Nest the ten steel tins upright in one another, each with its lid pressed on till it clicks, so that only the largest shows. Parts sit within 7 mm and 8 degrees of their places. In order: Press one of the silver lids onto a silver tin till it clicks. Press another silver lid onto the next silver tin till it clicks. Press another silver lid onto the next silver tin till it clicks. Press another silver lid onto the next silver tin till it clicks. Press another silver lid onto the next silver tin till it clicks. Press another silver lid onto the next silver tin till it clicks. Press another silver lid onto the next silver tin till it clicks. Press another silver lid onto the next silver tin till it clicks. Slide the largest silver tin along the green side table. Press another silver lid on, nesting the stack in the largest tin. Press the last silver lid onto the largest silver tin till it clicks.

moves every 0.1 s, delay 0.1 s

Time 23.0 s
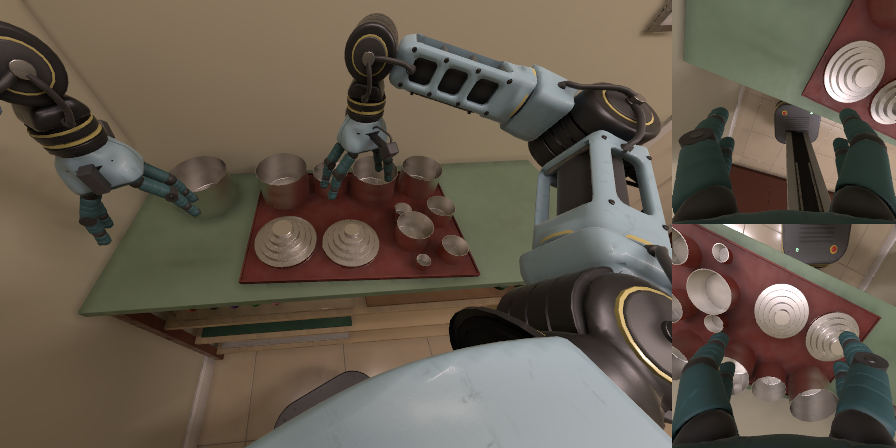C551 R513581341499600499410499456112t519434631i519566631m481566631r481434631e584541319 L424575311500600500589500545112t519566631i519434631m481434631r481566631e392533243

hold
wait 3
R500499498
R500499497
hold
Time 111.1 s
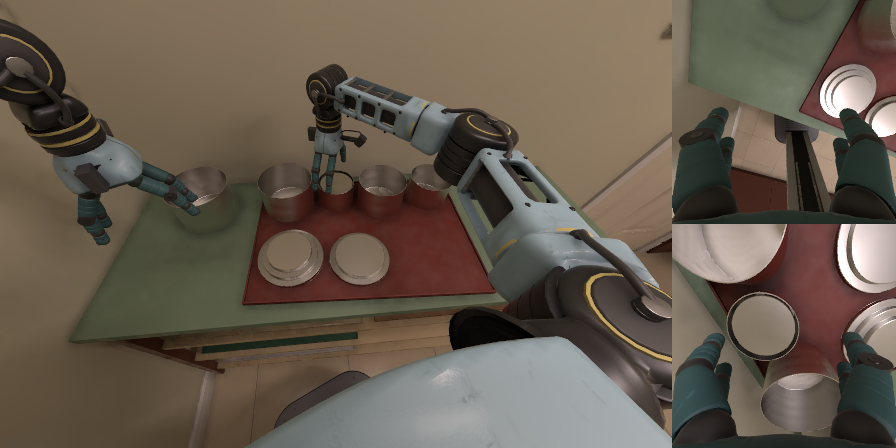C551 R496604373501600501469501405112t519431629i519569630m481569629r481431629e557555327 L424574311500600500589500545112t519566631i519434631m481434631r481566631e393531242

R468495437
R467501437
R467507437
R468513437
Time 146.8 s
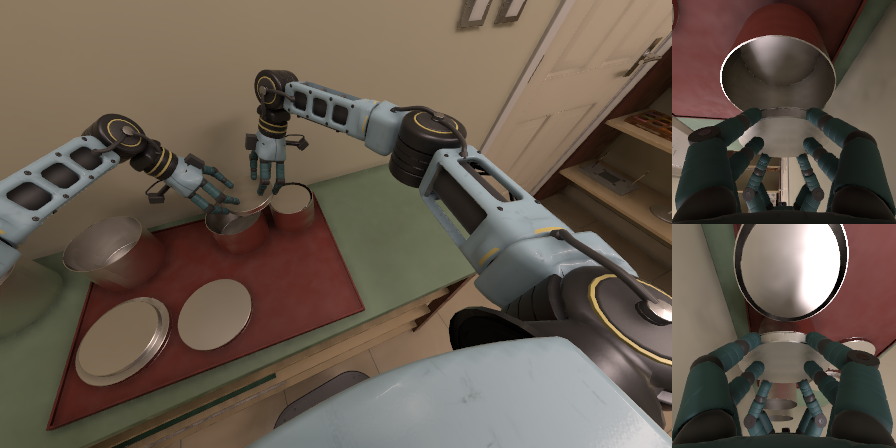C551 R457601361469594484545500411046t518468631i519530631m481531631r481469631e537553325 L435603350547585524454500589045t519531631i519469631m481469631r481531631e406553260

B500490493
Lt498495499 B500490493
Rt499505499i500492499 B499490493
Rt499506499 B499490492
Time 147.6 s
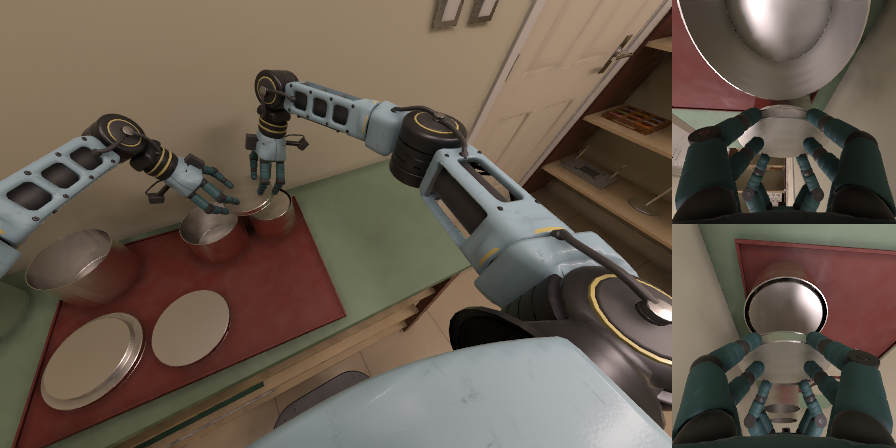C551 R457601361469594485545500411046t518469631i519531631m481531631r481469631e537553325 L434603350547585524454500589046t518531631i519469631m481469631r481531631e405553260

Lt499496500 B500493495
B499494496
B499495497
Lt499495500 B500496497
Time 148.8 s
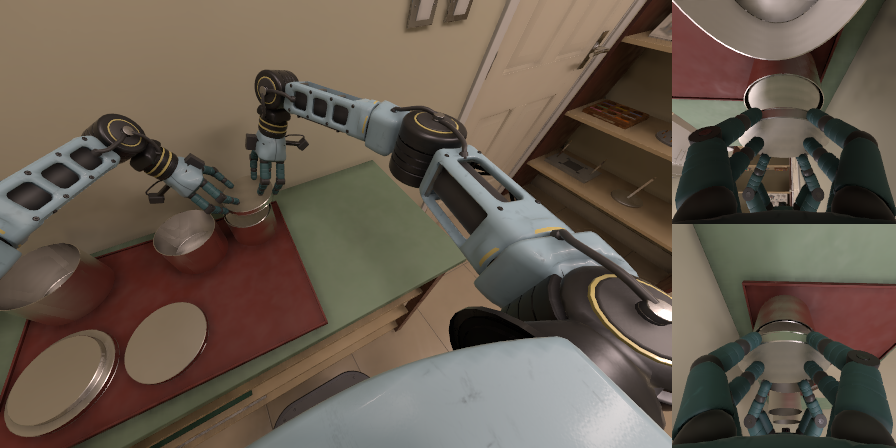C551 R456601361468593484545500411046t519469631i519531631m481531631r481469631e535553324 L434603350546585524454500589046t518531631i519469631m481469631r481531631e404552259

hold
hold
Rt499504500 Lt500495499
hold
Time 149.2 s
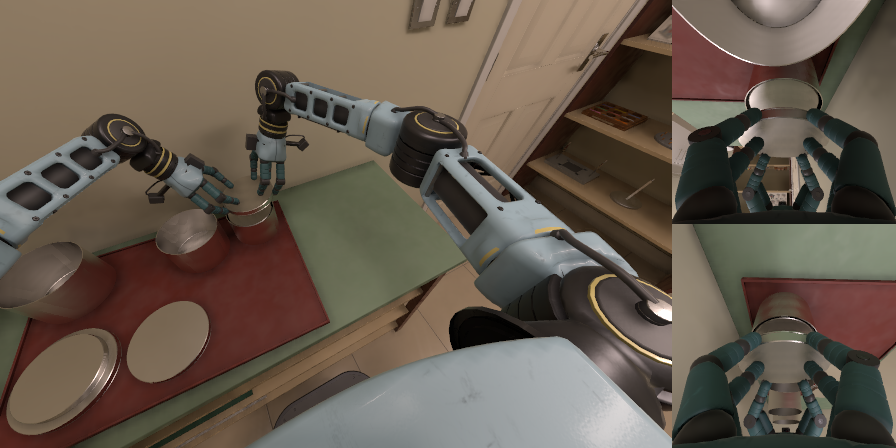C551 R457601361468594484545500411046t519469631i519531631m481531631r481469631e537553325 L435603350547585524454500589046t518531631i519469631m481469631r481531631e405553260

hold
Ri500491499
hold
Lt499495500
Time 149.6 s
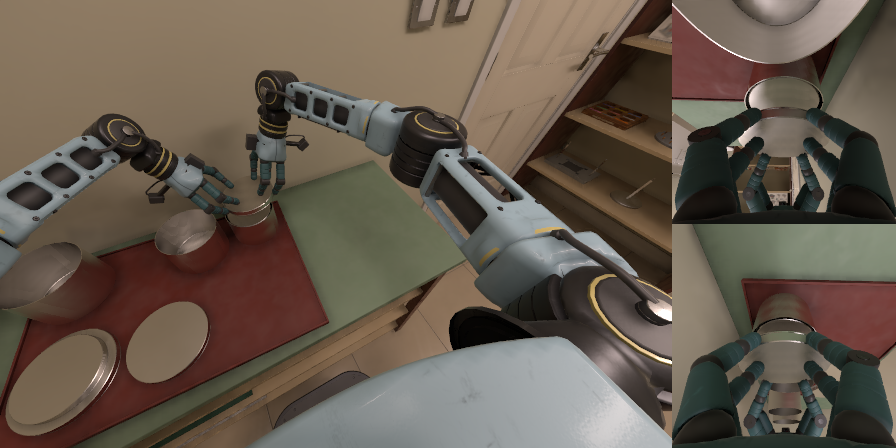C551 R457601361468594484545500411046t519469631i519531631m481531631r481469631e537553325 L435603350547585524455500589045t519531631i519469631m481469631r481531631e405553260

Rt499505499
hold
R495499495 L504499499
R489500492500499500500 L498501495501500498500
R484502490 L494503493
R484506490 L494507493501500497500
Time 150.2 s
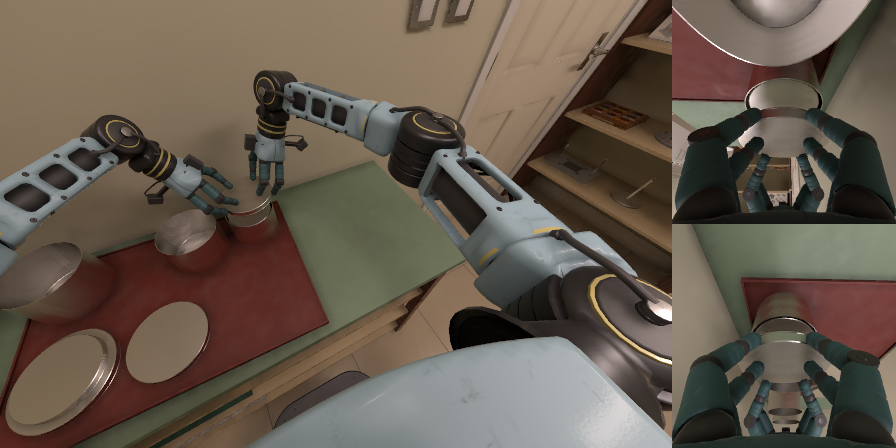C551 R455602360469594484545500411046t518469631i519531631m481531631r481469631e534553324 L433604349547585524454500589045t519531631i519469631m481469631r481531631e403553258

R488508491 L497508495t498495499
R493507494 L502506497501500498500
R496504495 L505503499
hold
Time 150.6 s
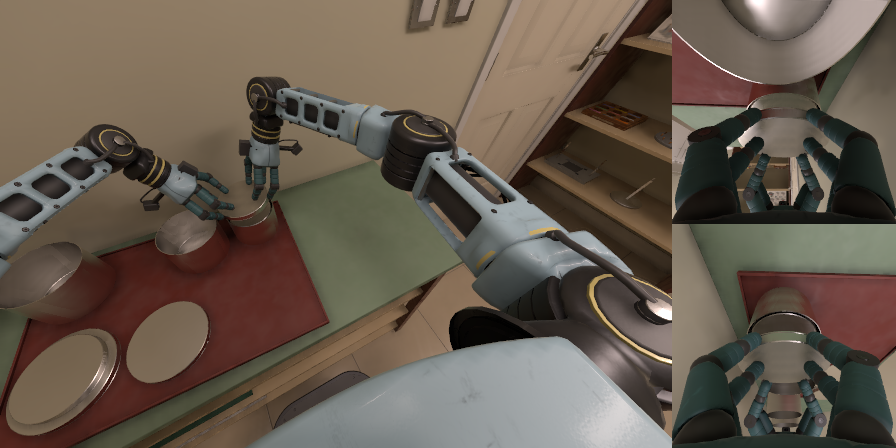C551 R453604359470594484545500411046t518469631i519531631m481531631r481469631e533554324 L431606348548584525454500589046t518531631i519469631m481469631r481531631e402554257

hold
Lt499496500
hold
R497505496i500491498 L506504500
R497512496 L506511500i500507500
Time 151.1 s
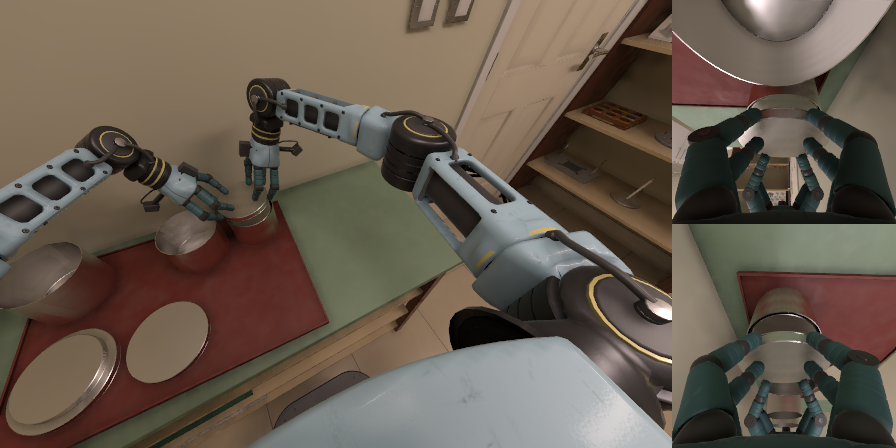C551 R453604359470594484545500411046t518469631i519531631m481531631r481469631e533554324 L431607348548584525454500589046t518531631i519469631m481469631r481531631e402555257

R497517496 L506516500
R497517496t499505500 L506516500
R497514496 L506513500
R497510496 L506509500t499495499
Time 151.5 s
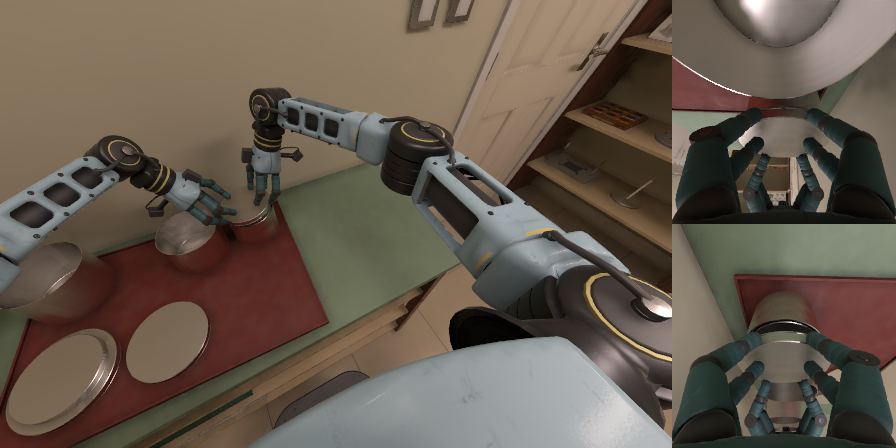C551 R453610359469594484545500411046t518469631i519531631m481531631r481469631e533557324 L431612348548584525454500589045t518531631i519470631m481469631r481531631e403557257

R498506496 L507505500i500506499
R499503496 L508502501
R501501497 L509500502
R501500498 L510499502
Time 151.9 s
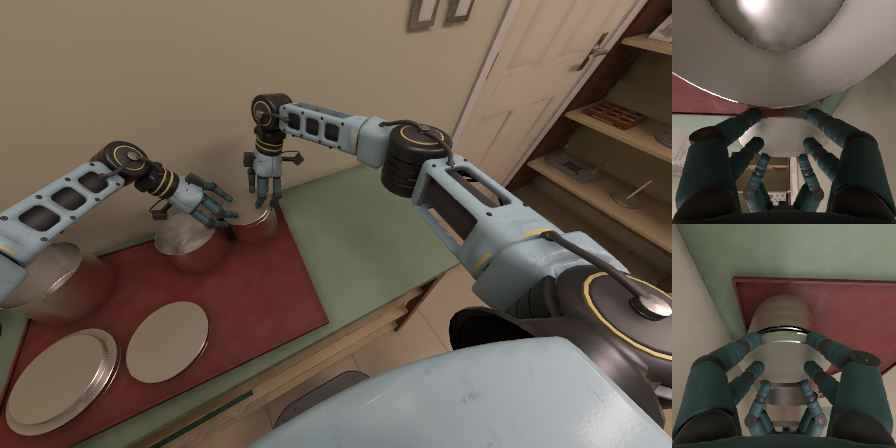C551 R453611360469594485545500411046t518469631i519531631m481531631r481469631e534557324 L431614348548584525454500589045t518531631i519469631m481469631r481531631e403558258

R502501498499500502500 L510499502500501501500
R502503498498500505500 L510499502499501503500
R502506498497500507500t500504500 L510499502498501505500
R502507499496500508500i500491499 L510500502498501506500i500506499
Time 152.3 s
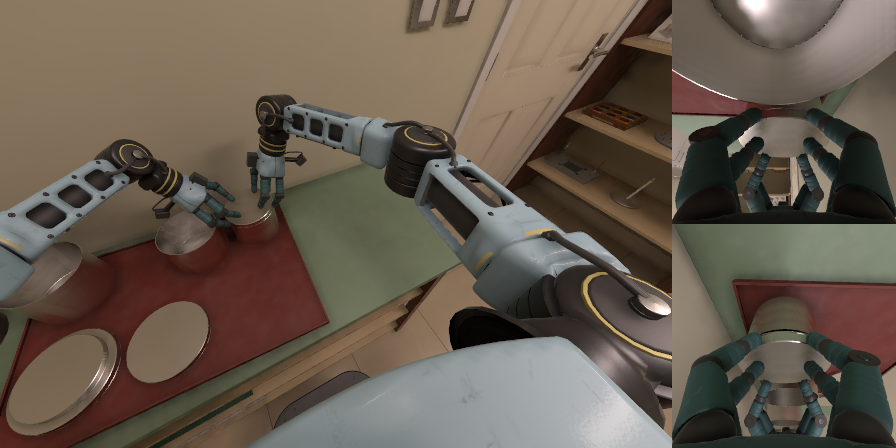C551 R455612360467593484545501411046t518469631i519531631m481531631r481469631e536559325 L433614349546586523454500589045t518531631i519469631m481469631r481531631e405557259

R501506498496499507500 L510500502498500505500
R500505497 L508501501
Rt499504499
Ri500491499 L506501500
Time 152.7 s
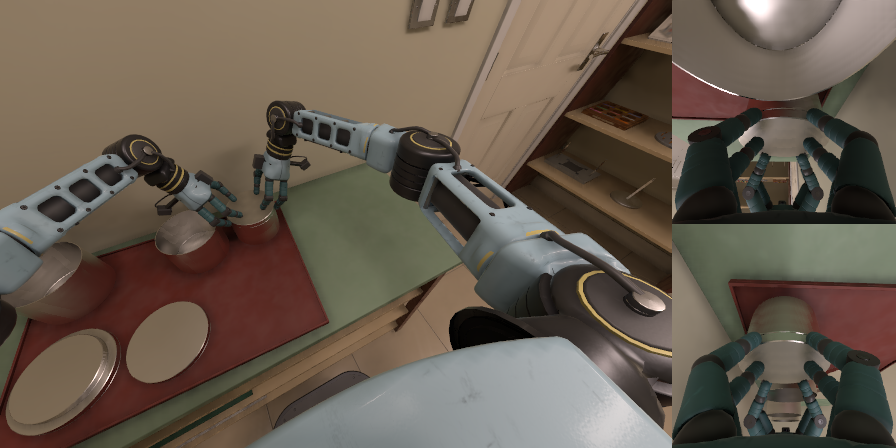C551 R455614361462591481546500411045t519469632i519531631m481531631r481469631e538561325 L433614349541589521454500589046t518531631i519469631m481469631r481531631e406556261

hold
hold
hold
R497504496 L506504500t500495500
R497508496 L506508500
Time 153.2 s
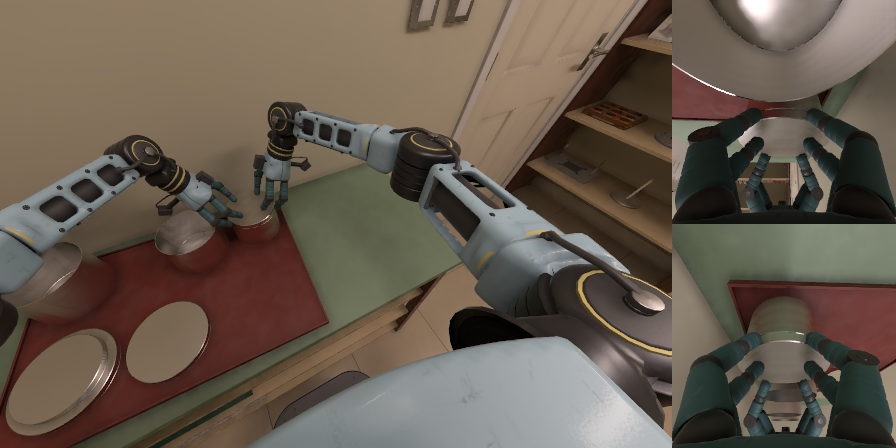C551 R455615361462590481546500411046t519469631i519531631m481531631r481469631e538561325 L433615349541589521454500589046t518531631i519469631m481469631r481531631e407556261

R497510496 L505511500
R497510496 L505511500
R496512497 L505512500t499495500
R496512497t500506500 L505511500500501499500
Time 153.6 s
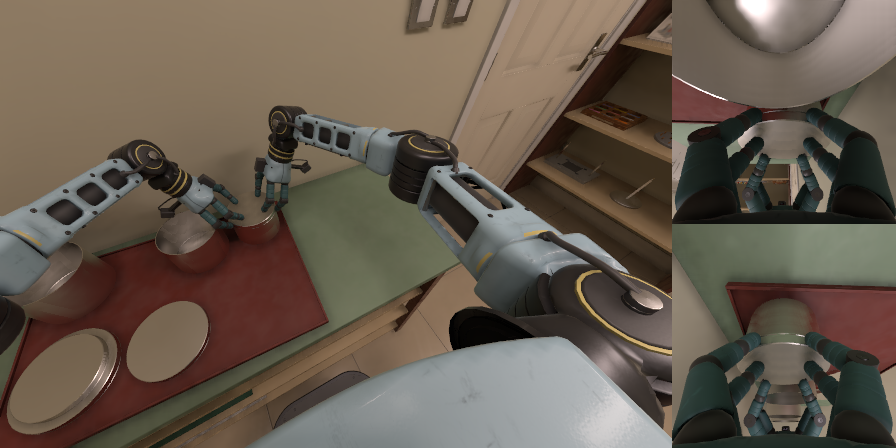C551 R455617361461590481546501411045t518468631i519529631m481531631r481469631e537562325 L433617350541589522453499588045t519531631i519470631m481469631r481531631e407558262

Ri500493500 L505511501i500505500
Ri500494500 L505510501
R495507498 L505506501
R495503497i500495500 L506503502
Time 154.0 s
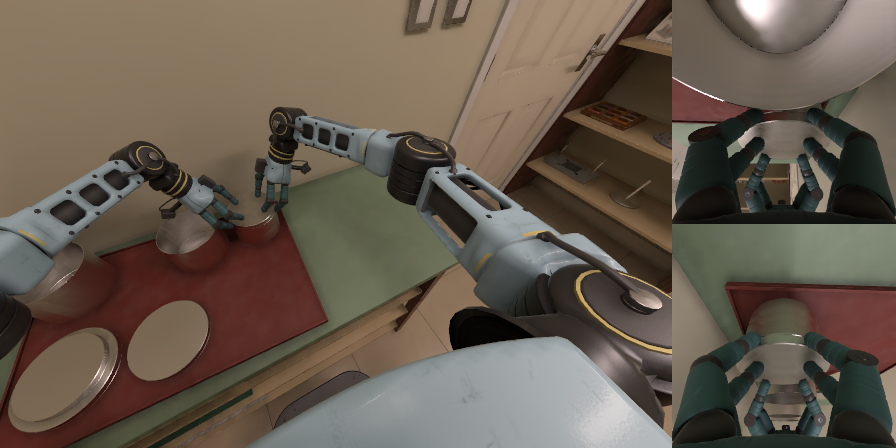C551 R455617362461590481546501411045t519468631i519529631m481530631r481469631e536562326 L433617350541588522453500588045t519531631i519470631m481470631r481531631e407558263

R494501497 L507501502t499494499
R493500496t499506499i500495500m500501500r500501500 L508499502i500504500r500501500
R493498495 L508497502
R494496494r500499500 L508495502i500504500
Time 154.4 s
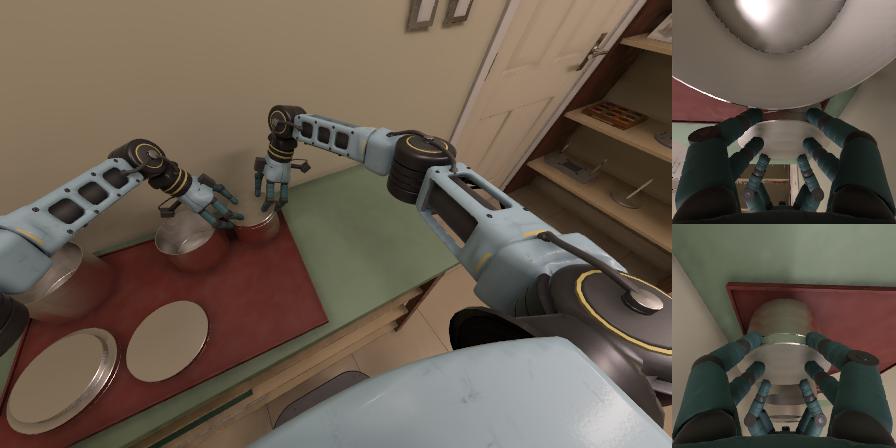C551 R455616361462591480546500411045t519470631i519531631m481532631r481470631e536562325 L433617350541589521454500589045t519530631i519469631m481469631r481530631e407557262

R494492494m500499500 L509492501
R495488493 L510487500i500505500
R497478492t499504499 L512478499
R500467491500501502500m500499500 L514467498t498496499
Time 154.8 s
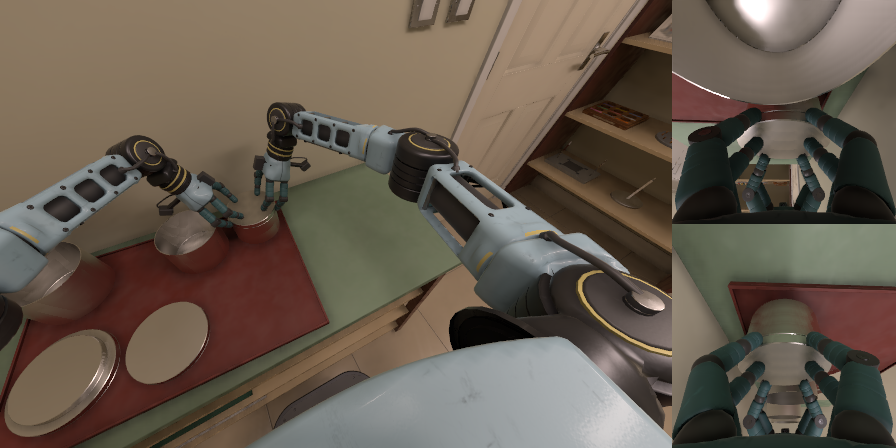C551 R456614360463591481546500411045t519470631i519531631m481532631r481470631e538560324 L434614349540589521454500589045t519530631i519468631m481469631r481531631e407556260

R502453491t498503499 L516454498
R503443492 L517444499501501498500t498497500
R503442492t498503500 L517442499t498497500
R502446492 L517446499
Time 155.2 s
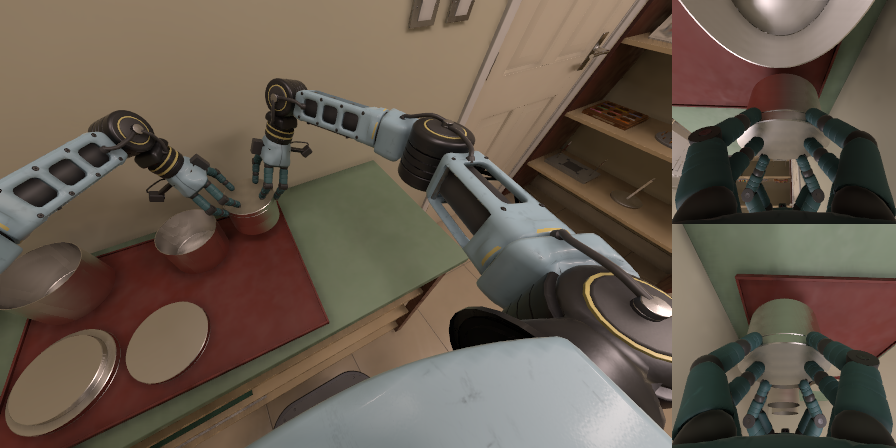C551 R458599360463591482545500411045t519470631i519531631m481531631r481469631e542554326 L436599349540589520454500589045t519530631i519469631m481469631r481531631e406549260

R501457492 L515457499
R499468492499500502500t498503500 L514468499
R497480493 L512480500
Ri500494499 L510488500i500506499
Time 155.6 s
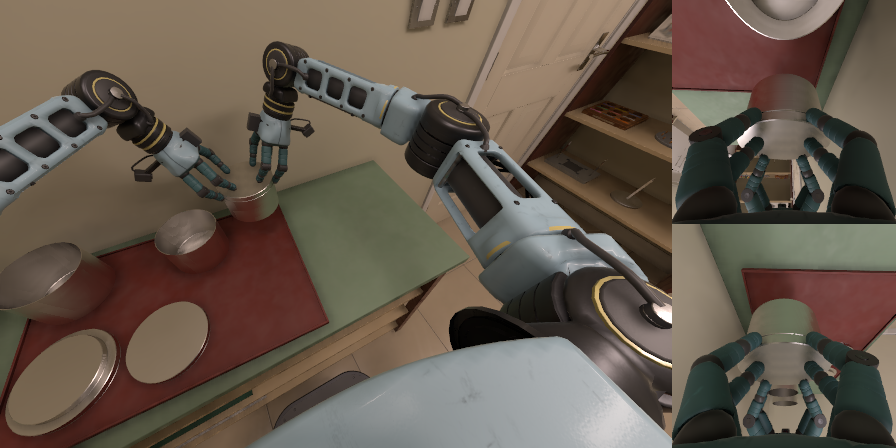C551 R460588359463591482544500410045t519469631i519531631m481531631r481469631e543549326 L438589348540589520455500589045t519530631i519469631m481469631r481531631e407544260

Lt498497500
hold
Rt498503500
Lt498497499
B500504500
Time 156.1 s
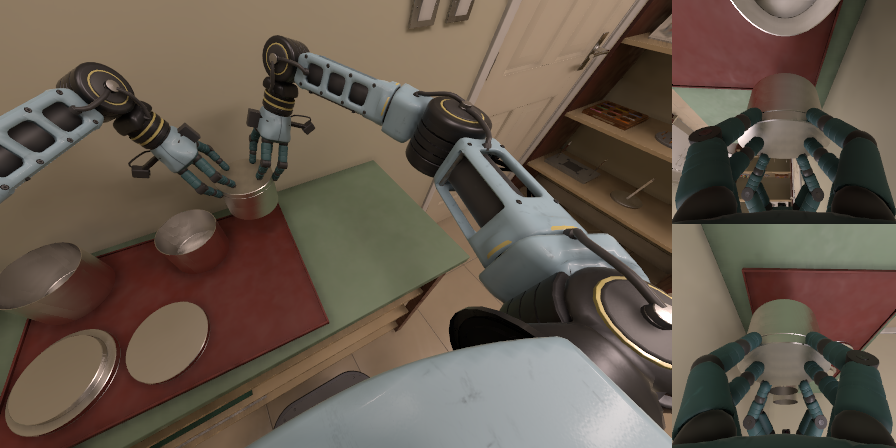C551 R460588359463591482544500410045t519469631i519530631m481531631r481469631e543549326 L438588348540589520454501589045t519531631i519469631m481469631r481531631e407543260

B500514500
Ri500495499 B500529501
R489496491 Li500505499 B499543502
B499553502
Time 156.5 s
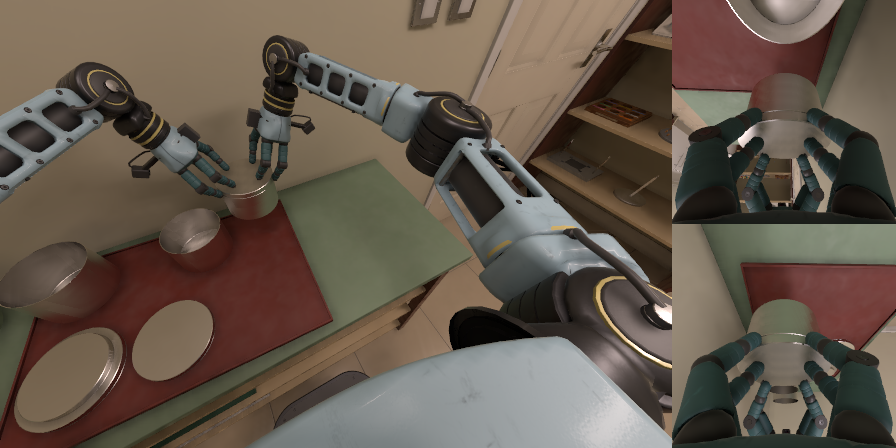C551 R459588359462591481544500410045t519469631i519530631m481531631r481469631e538549323 L437588348540590520455501589045t519531631i519470631m481469631r481531631e402543257

Rt498503499 B499557502
R494497493 B499556502
Li500505500 B499550502
B500540501
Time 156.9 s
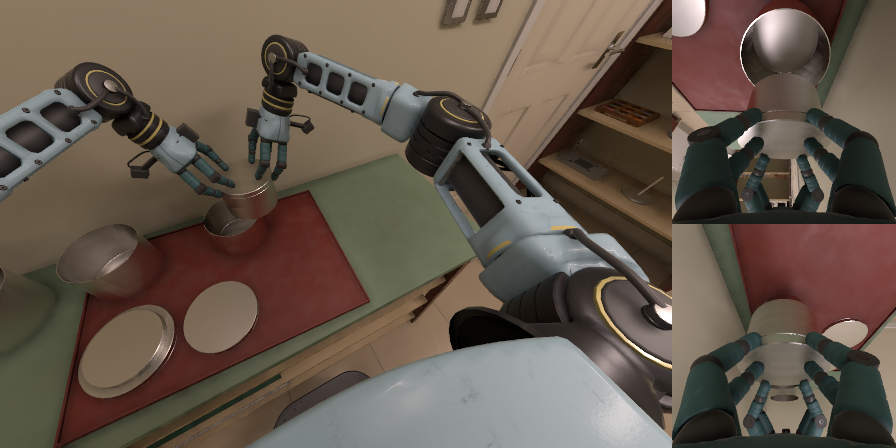C551 R460587359463591482544500410045t519469631i519530631m481531631r481469631e542549325 L438588348541589520455501589046t519531631i519469631m481469631r481531631e406543260

Ri500496500 B500526501
Lt498496500 B500511500
hold
hold
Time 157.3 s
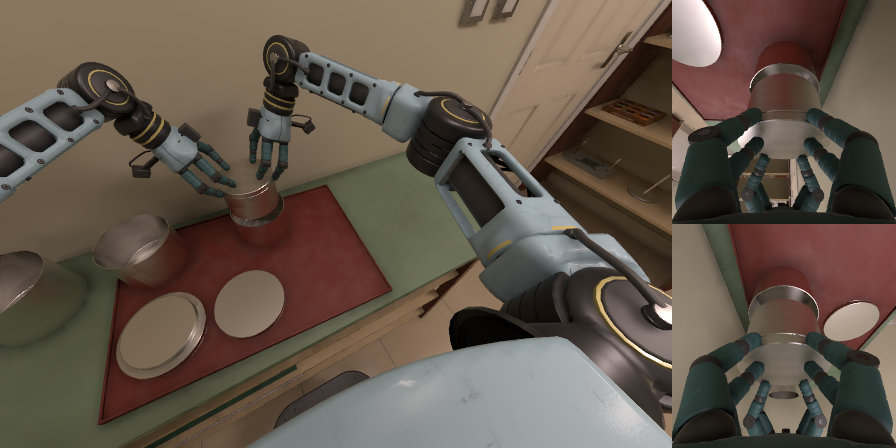C551 R461587360463591482544500410045t519469631i519530631m481531631r481469631e546549327 L439588349541589520455501589045t519531631i519469631m481469631r481531631e409543261

hold
Rt498503500 Lt497497500
hold
hold
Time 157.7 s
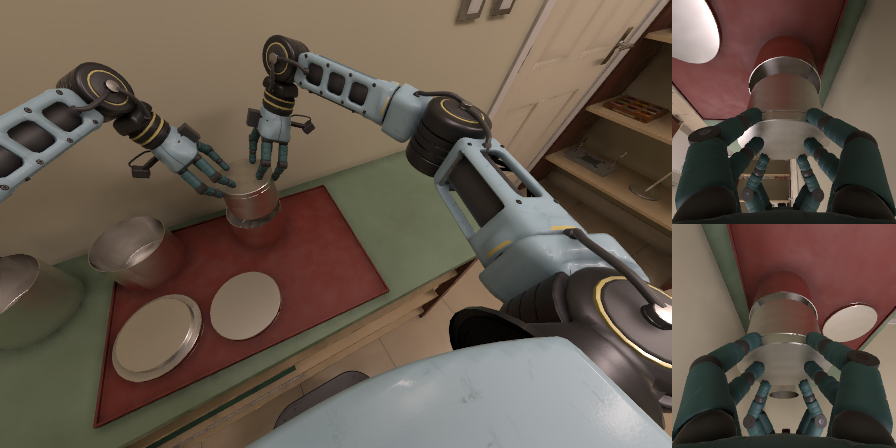C551 R460587359462591482544500410045t519469631i519531631m481531631r481469631e543549326 L438588348540589520454500589045t519531631i519469631m481469631r481531631e407543260

hold
hold
hold
Rt498503500 Lt498496500
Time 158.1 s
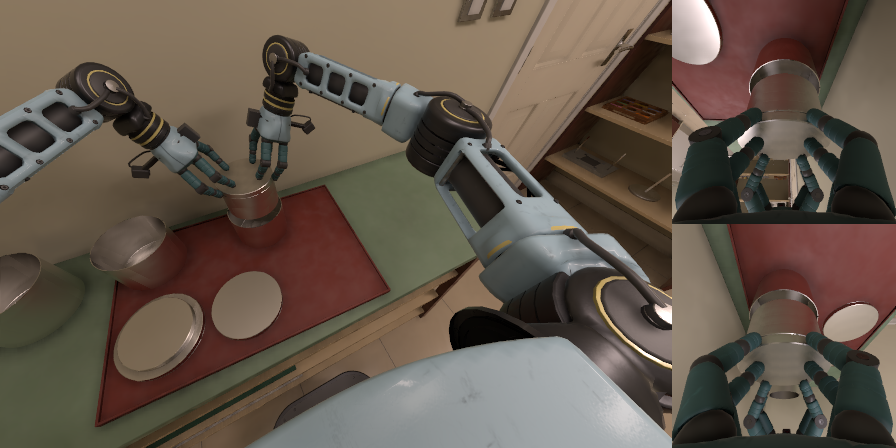C551 R460587359462591482544500410045t519469631i519531631m481531631r481469631e543549326 L438588348540589520454501589045t518531631i519469631m481469631r481531631e407543260

Ri500496500r500499501
hold
hold
R492501493499499501500t498503500 L507501499
R490506492i500497499 L505507498502501497500
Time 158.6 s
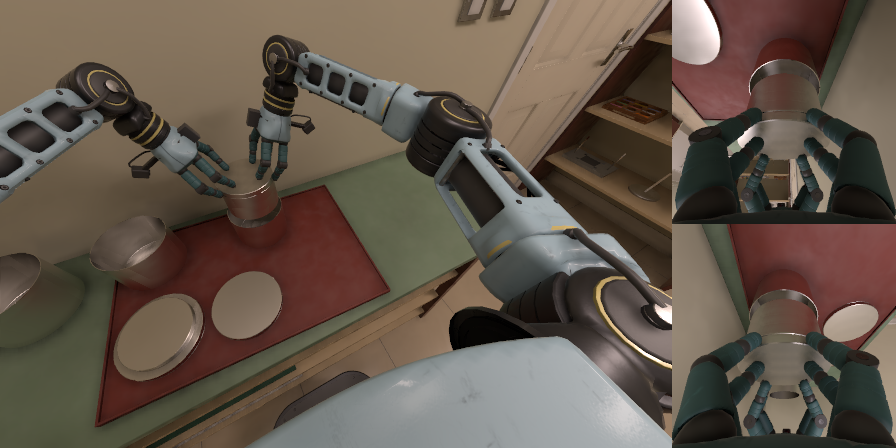C551 R460587359462591482544500410045t519469631i519531631m481531631r481469631e543549326 L438588348540589520454501589045t518531631i519469631m481469631r481531631e407544260

R489517492r500499500 L504518498i500504499
R490527492500499501500 L505527499
R492534493 L507534500
R494538493 L509537500
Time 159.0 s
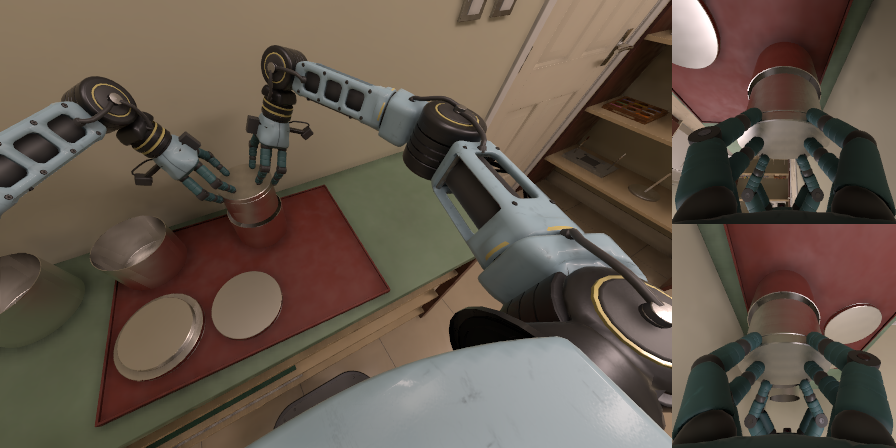C551 R459594359463591482544500410045t519470631i519531631m481531631r481469631e543552326 L437594348541589521454501589045t518531631i519469631m481469631r481531631e406547259

R495539493i500496500 L509538500t498497499
R495537493 L509537500
R494529493t498502500 L509529500
R494519493r500499500 L509519500i500505500
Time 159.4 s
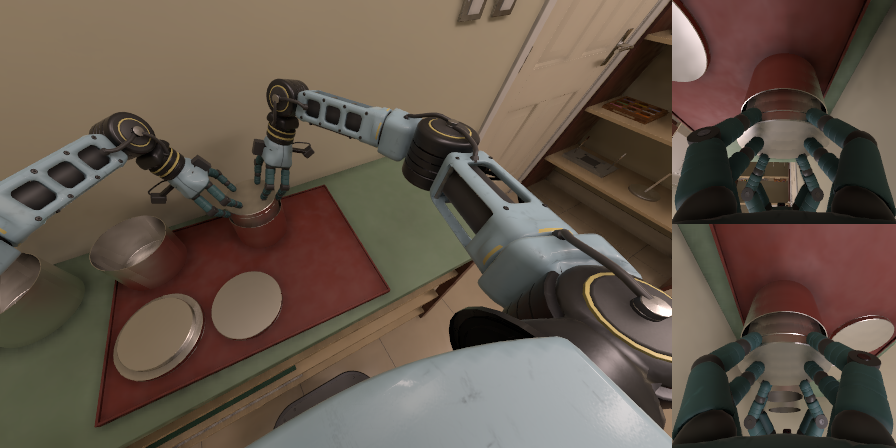C551 R459607359463591482544500410045t519470631i519531631m481531631r481469631e543558325 L437607348542589521454501589046t518531631i519469631m481469631r481531631e405553259

hold
L509502500
hold
R494498494
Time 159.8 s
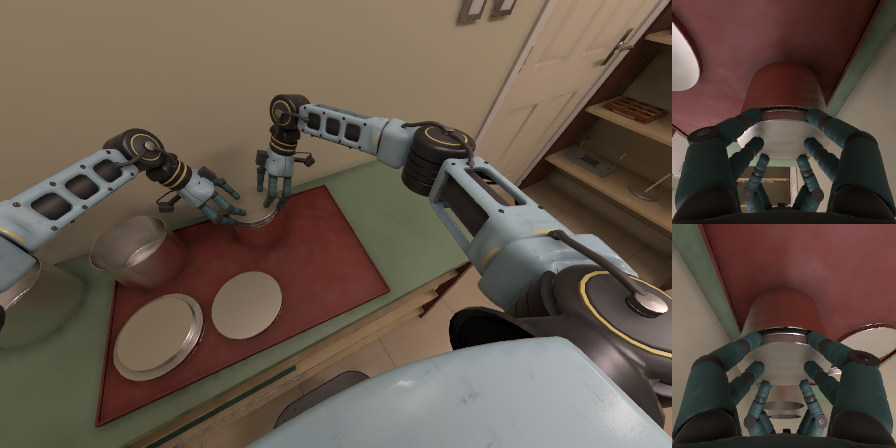C551 R459611359464591482544500410045t519469631i519531631m481531631r481469631e543559325 L437611348541589521454501589046t518531631i519469631m481469631r481531631e406555260

Ri500496500
Rt498501500
hold
R497497496499500502500 L504497499501500498500
R502497501499502502500 L497497496501498498500i500504500
R506497505499503502500 L491497493t499496500
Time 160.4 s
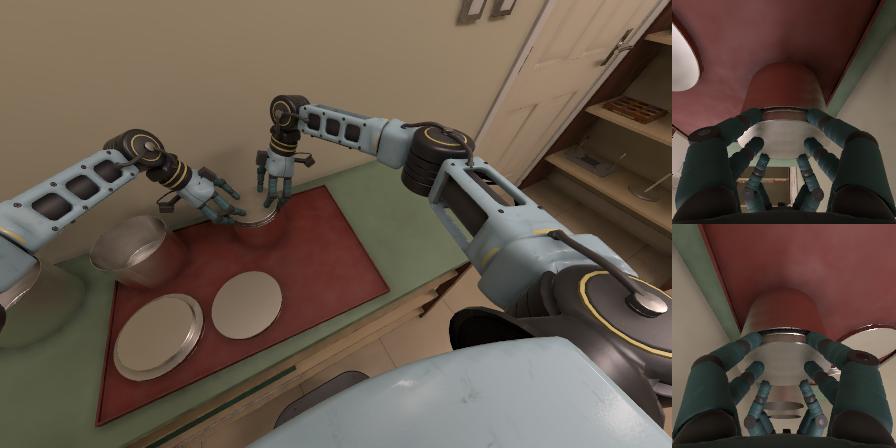C551 R459611359463591482544500410046t518469631i519531631m481531631r481469631e543559325 L436611348542588521454501589045t518531631i519469631m481469631r481531631e405555259

R508497506t499501500 L488497492501498499500i500504500
R509493506t501500500i500499500 L488493493t501500500i500501500
R507483505500501500500i500502500 L490484495t501503500i500497500
R505478503i500503500 L494478497
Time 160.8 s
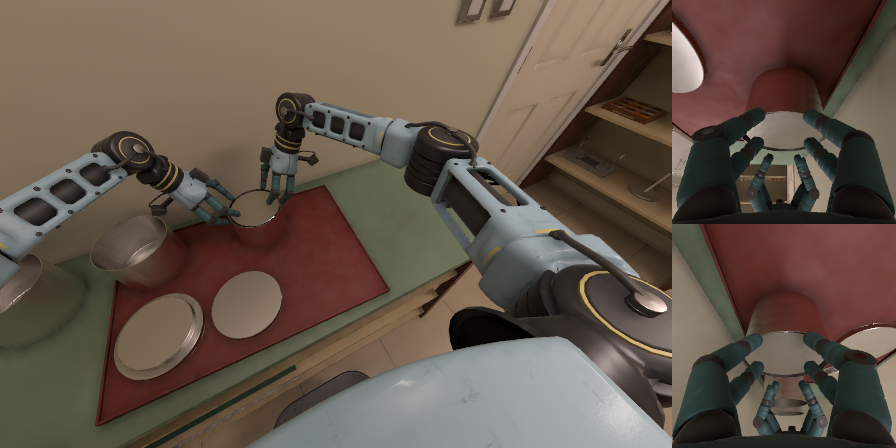C551 R461609362461591482542500409042t518470631i519528631m481531631r481469631e544559326 L433609346542588523452500588040t518529631i519472631m481469631r481531631e402554257

R503479501t501499500r500501500 L497479497
R502485499 L499485497
L500492498
hold
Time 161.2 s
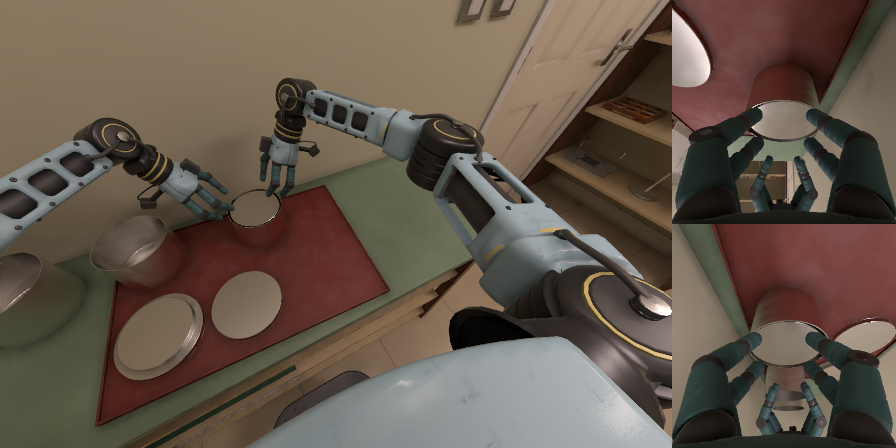C551 R461603362461591482541500409045t519469631i519530631m481531631r481469631e545556326 L432604346542588523452500588045t518531631i519470631m481469631r481531631e401552257

hold
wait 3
L501499498
R501499498 L502499498
hold
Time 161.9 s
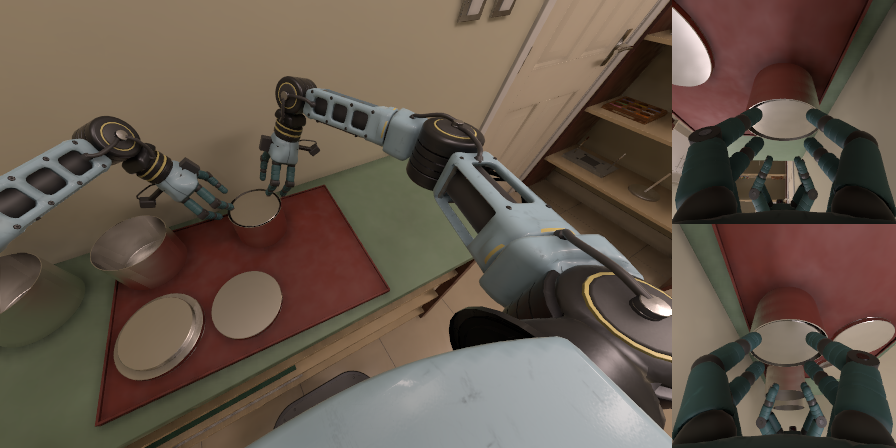C551 R461603362462591482541500409045t519469631i519530631m481531631r481469631e545556326 L432604346542588522452501588045t518531631i519470631m481469631r481531631e401552257

hold
hold
R497496491t500497500i500504500m500503500r500497500 L496496491t500503500i500496500m500497500r500503500
R492493482 L491492482
R485491469i500503500r500497500 L484490469
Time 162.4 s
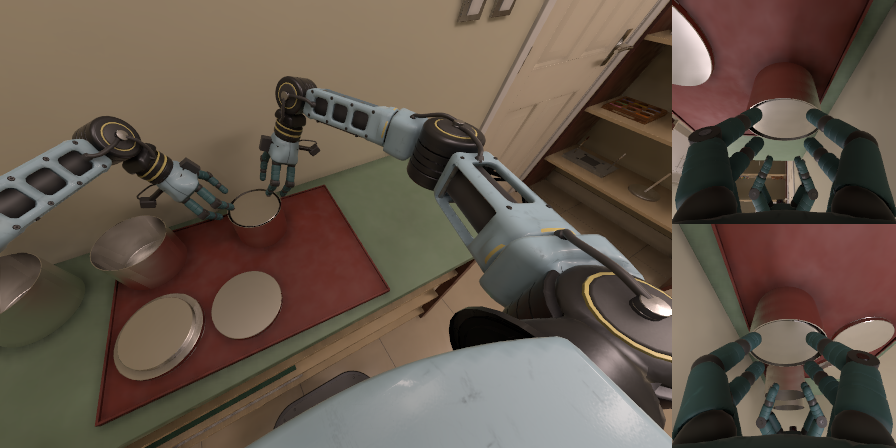C551 R461603361462591482541500409048t519468631i519532631m481532631r481468631e545556326 L432603345542588522452501588048t518532631i519468631m481468631r481532631e399551255

R478492458 L478491458500501500500
R473494448500499501500 L473493449
R469496442 L469495443500502500500
R468498439 L468498440499502501500
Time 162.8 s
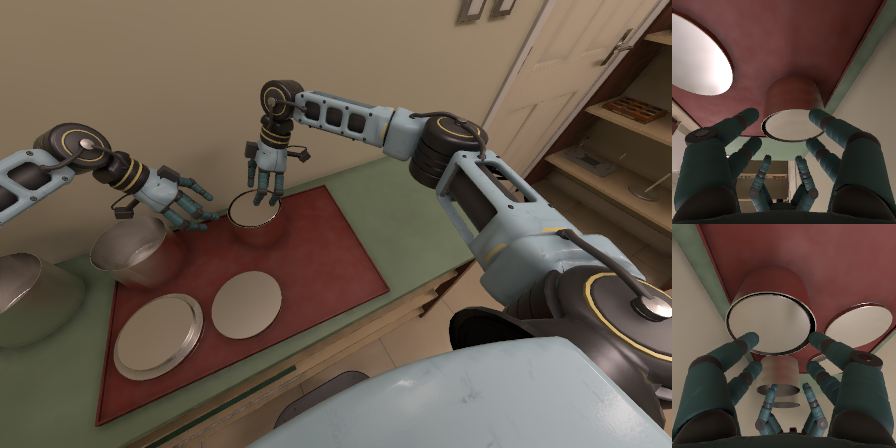C551 R454601348461591483541500409051t519466631i519534631m481534631r481467631e545556326 L425601332542588523452500588051t518533631i519466631m481466631r481534631e389550241

R468500438499499501500 L467499438
R468502437 L467501438499502501500
R469505438 L467503438
R468507438499499501500 L468506439e488502442
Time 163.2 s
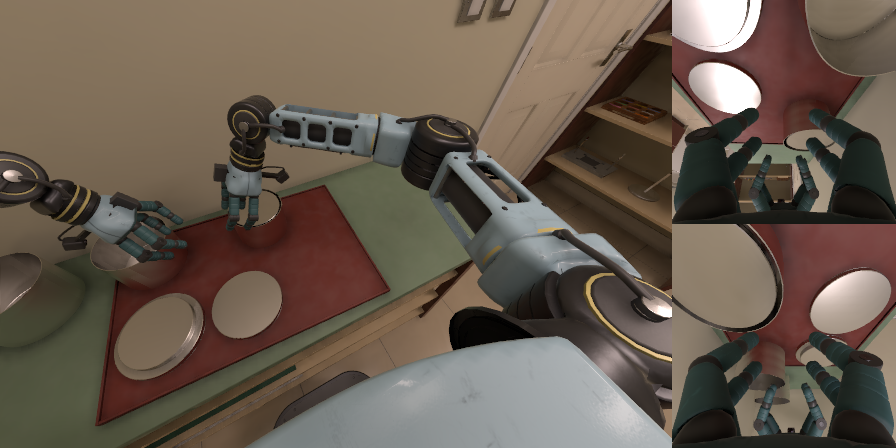C551 R443601329461590482542500409051t519466631i519534631m481534631r481466631e540556326 L414600313541588522454499589051t518533631i519466631m481466631r481534631e381550222

R468509438 L468508439499502500500e492502442
R469511439 L468511439e496503444
R469515439499499502500 L469514440499502501500
R470520441 L470520442
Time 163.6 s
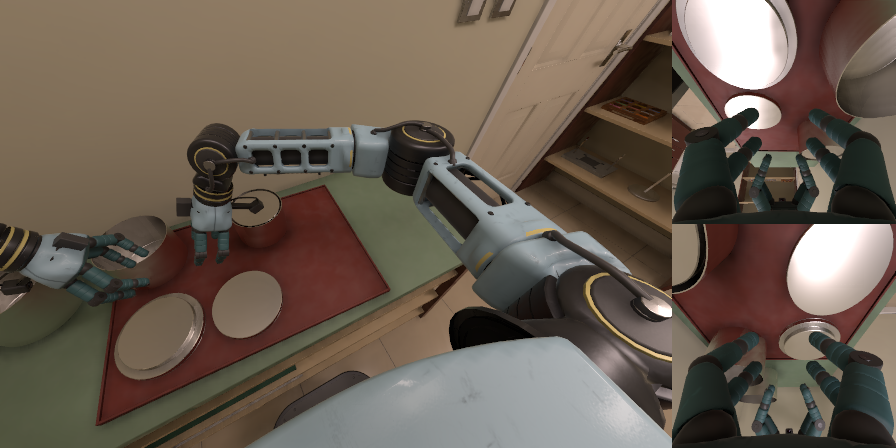C551 R434604312461590481543500410051t519466631i519534631m481534631r481466631e532557324 L405603297541588522455499589051t518533631i519466631m481466631r481534631e379551208

R472525445 L471525445499502501500
R477529454 L476529454
R484531465500500501500 L482530465
R490528478 L490527478
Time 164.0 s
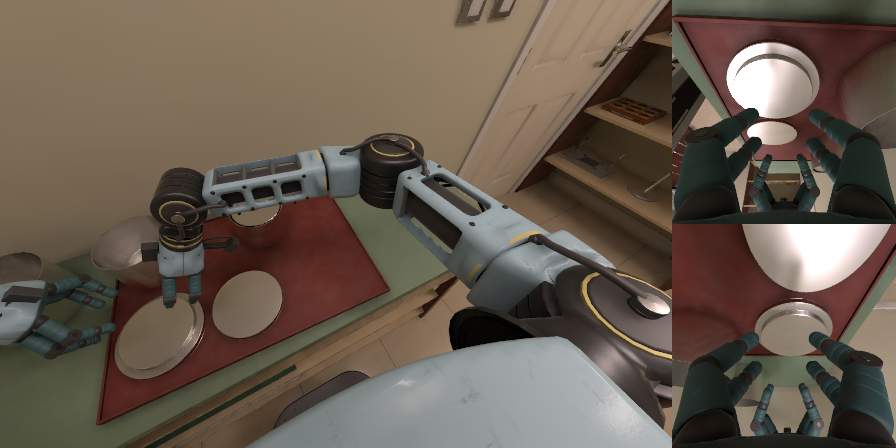C551 R424613293460590481543500410051t519466631i519534631m481534631r481466631e520561319 L394612278541589521456499590051t518533631i519466631m481466631r481534631e381553190

R496522488 L495522488
R499513495 L498514494
R501507498 L500507497
hold
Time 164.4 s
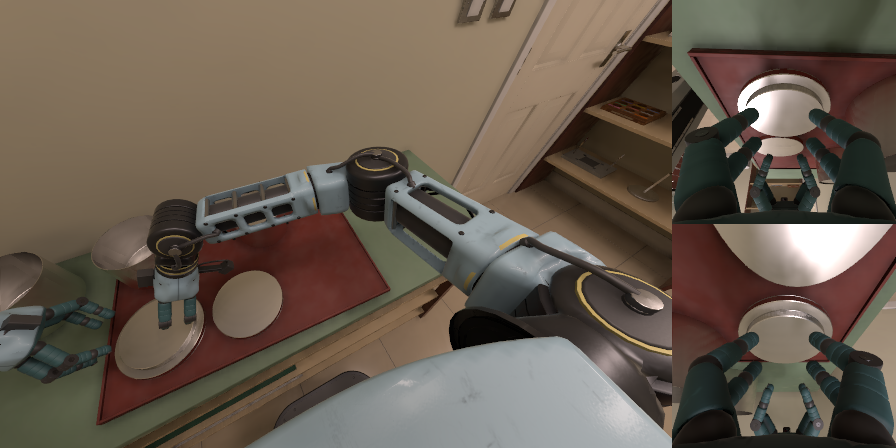C551 R422619289459589481543500410051t519466631i519534631m481534631r481466631e519564317 L392618274541589520457500590051t518533631i519466631m481466631r481534631e381554188

hold
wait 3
R502499501 L502499501
hold
R502499501 L502499501
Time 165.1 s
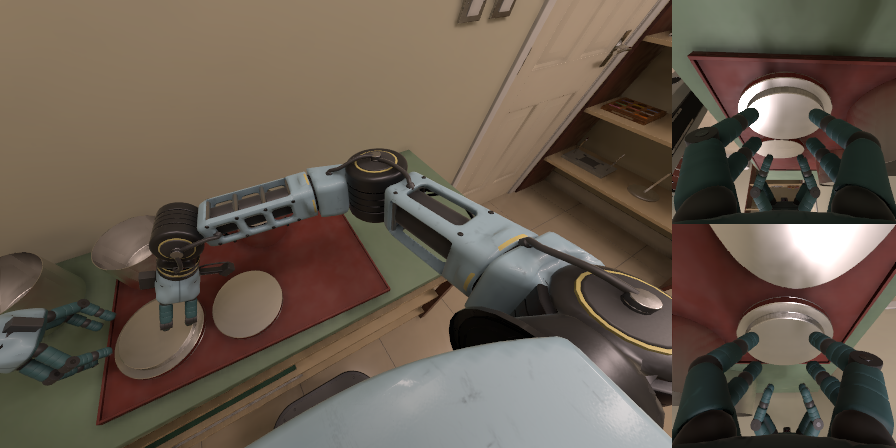C551 R422620289459589481543500410051t519466631i519534631m481534631r481466631e519564317 L392619274541589520457500590051t518533631i519466631m481466631r481534631e381554189

hold
hold
R501509499 L502511501
R502518499 L502522502
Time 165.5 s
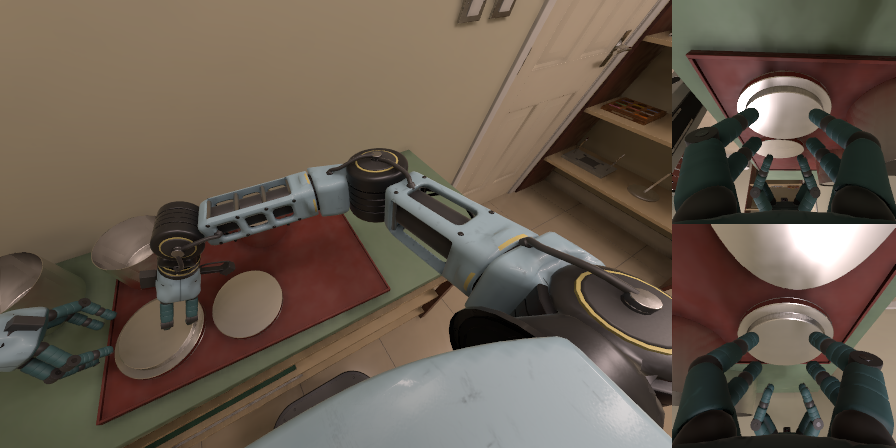C551 R422620289459589481543500410051t519466631i519534631m481534631r481466631e519564317 L392619274541589520457500590051t518533631i519466631m481466631r481534631e381554189

R502526498 L502530502
R502528499 L502530501
R502524499 L502524500
R501517499 L502517500
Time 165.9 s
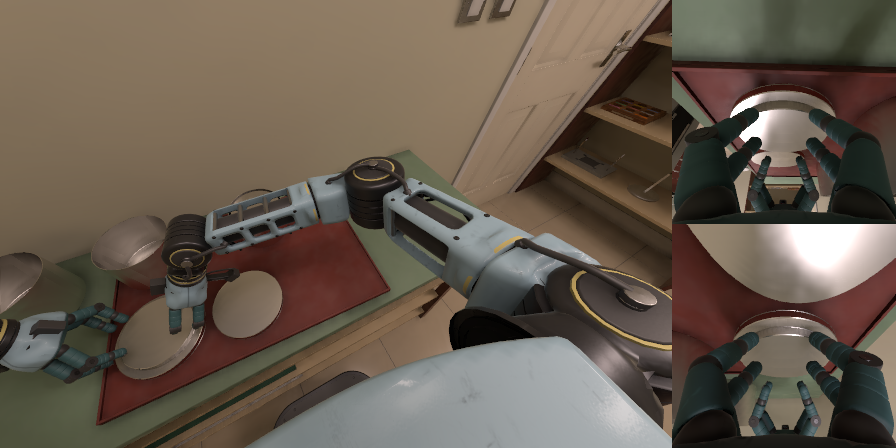C551 R422629289459589481543500410051t519466631i519534631m481534631r481466631e519568316 L392629275541589520457500590051t518533631i519466631m481466631r481534631e381556192

R501510499 L502510500
hold
R502501500
hold
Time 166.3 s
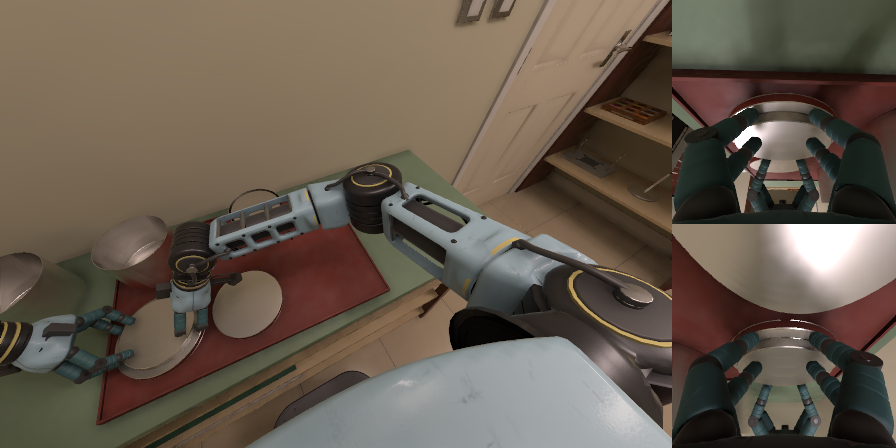C551 R422631289459589481543500410051t519466631i519534631m481534631r481466631e518569316 L392631275541589520457500590051t518533631i519466631m481466631r481534631e380556193

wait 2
R497500498 L505500501
R493500496 L509500503
R491500495 L511500504t500501501i500500501
R491500495 L509500503t500501500
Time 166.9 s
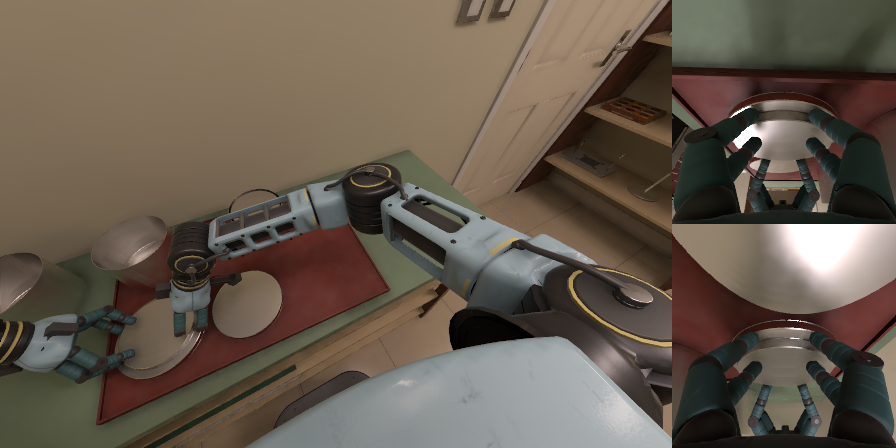C551 R421631289460589481543500410053t519466631i519535631m481534631r481466631e516569315 L394631276541589520457500590051t518533631i519466631m481466631r481534631e380557193

L507501502
R495500497 L505500502
R496497497 L505497502
R497492497t499500500i500498501 L505492502
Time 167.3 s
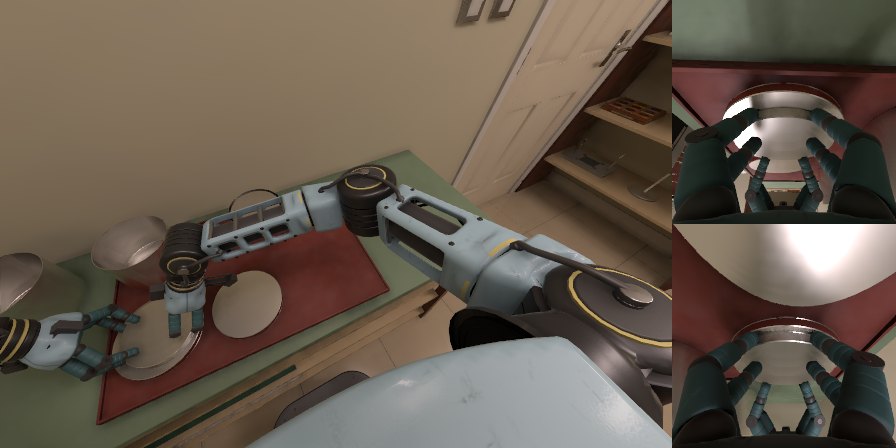C551 R420631289460590481543500410053t519466631i519535631m481534631r481466631e515569314 L394631276540589519457500590053t519535631i519466631m481466631r481534631e380557193

R498482498 L506482503
R500471501 L509471505t500499501
R505459509 L514460514
R511452520500500501500 L519454524
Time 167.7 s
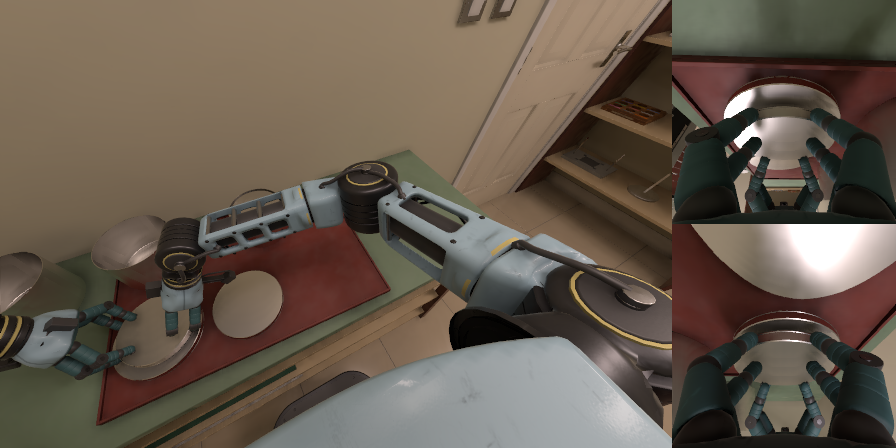C551 R420626289461590481544500410053t519465631i519535631m481534631r481466631e517566316 L395626277540589520457500590053t519535631i519466631m481466631r481534631e381555192

R517451532500500500500i500498500 L525453537501499498500t500498500e495491529
R522454542 L530456546501499497500i500501500e495491539
R526460549500500500500 L534462553e496491550
R528466554500500499500i500498500 L537468557501499497500t499499500e499492555
